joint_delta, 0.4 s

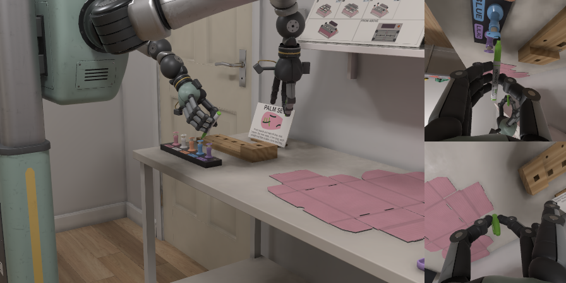R joints 114 38 -114 96 -73 17 88, 574 -211 182, 6 9 -99, 49 86 10, 5, tips 0 -12 144, 23 89 140, 0 10 145, -23 78 145. L joints 94 49 -114 123 -23 1 -13, 461 6 122, 12 -73 -67, 99 16 0, 6, tips 0 13 144, 23 -11 146, 0 -11 146, -23 -11 146. Torso joints 688. Base. Camera -445 -1340 448, 55 80 -23, 83 -56 -1

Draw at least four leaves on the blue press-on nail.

R500500500500500500500495t500530482i500501499m500454462 L492489501494504493500494t500470483i500518491m500520490r500521489 B500500500
